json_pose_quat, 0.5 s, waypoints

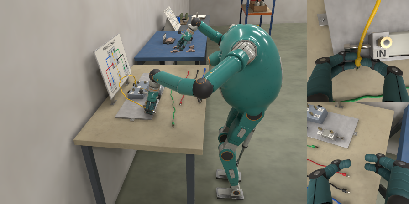R 428 -359 1022, 55 19 -81, 34 -94 1, 28, tips 0 -23 130, 12 22 131, -12 22 131. L 509 327 868, 20 -2 -98, -15 -99 -1, 7, tips 0 14 128, 12 -9 130, -12 -12 129. Base. Camera 179 1526 1604, 22 -85 -48, -97 -21 -8
{"right": {"position": [0.428, -0.359, 1.022], "rotation": [0.050, -0.938, -0.165, -0.301], "gripper": 0.028, "thumb": [0.000, -0.023, 0.130], "index": [0.012, 0.022, 0.131], "middle": [-0.012, 0.022, 0.131]}, "left": {"position": [0.509, 0.327, 0.868], "rotation": [0.002, 0.992, -0.074, 0.101], "gripper": 0.007, "thumb": [0.000, 0.014, 0.128], "index": [0.012, -0.009, 0.130], "middle": [-0.012, -0.012, 0.129]}, "base": [0.000, 0.000, 0.000]}

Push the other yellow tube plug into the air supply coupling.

{"right": {"thumb": [0.000, -0.024, 0.130], "index": [0.012, 0.023, 0.130], "middle": [-0.012, 0.023, 0.130]}, "left": {"gripper": 0.000, "thumb": [0.000, -0.008, 0.114], "index": [0.012, 0.010, 0.118], "middle": [-0.012, 0.004, 0.120]}}
